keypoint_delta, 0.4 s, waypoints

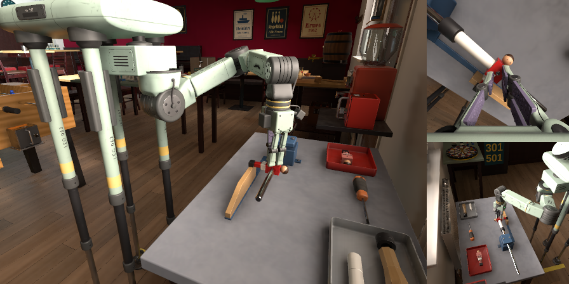R 171 299 634, 0 100 0, 30 0 -95, 16. Base. Camera 1177, 0 36 93, 100 1 0

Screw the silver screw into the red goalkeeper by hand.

R503500495479500481523500521 B501499500
